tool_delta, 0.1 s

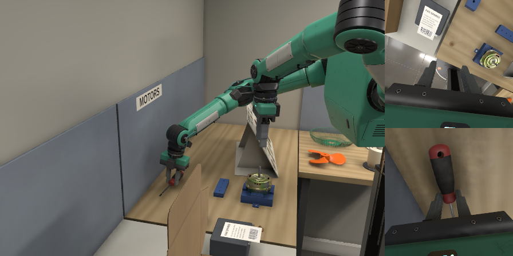R -80 695 1347, -12 99 4, 92 13 -37, 27. L 211 388 1026, -1 100 0, -1 0 100, 50. Base. Camera 1563, 0 32 95, 100 0 0

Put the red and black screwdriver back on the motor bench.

R500500503500500500473 L500500500 B500500500
